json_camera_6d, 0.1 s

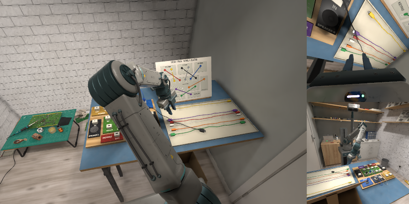R 106 48 833, 37 67 64, 61 -70 38, 27. Base. Head -16 43. Camera 1549, 0 -73 -68
{"arm": {"position": [0.106, 0.048, 0.833], "rotation": [-0.703, -0.253, 0.665, 0.608, -0.699, 0.377], "gripper": 0.027}, "base": [0.000, 0.000, 0.000], "head": [-0.281, 0.747]}

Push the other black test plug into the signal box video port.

{"arm": {"position": [0.138, 0.058, 0.831], "rotation": [-0.712, -0.085, 0.697, 0.518, -0.733, 0.441], "gripper": 0.027}, "base": [0.000, 0.000, 0.000], "head": [-0.281, 0.747]}
